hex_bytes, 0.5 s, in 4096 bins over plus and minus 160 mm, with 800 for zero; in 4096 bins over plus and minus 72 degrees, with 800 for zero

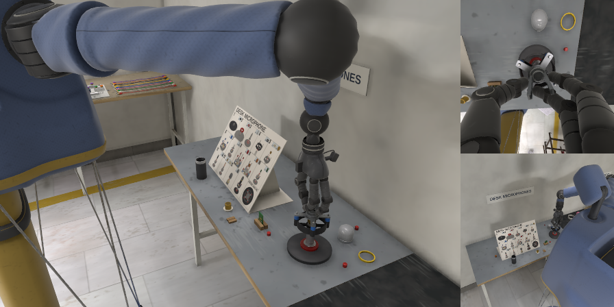R 221 625 889, 3 100 -3, 33 -4 -94, 20, tips 0 -27 176, 15 30 178, -15 1 174. Base. Camera 797, -1 45 89, 100 3 0

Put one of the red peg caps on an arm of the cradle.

8018007F2800800800C4280080180D8007CC80180091182D800800800
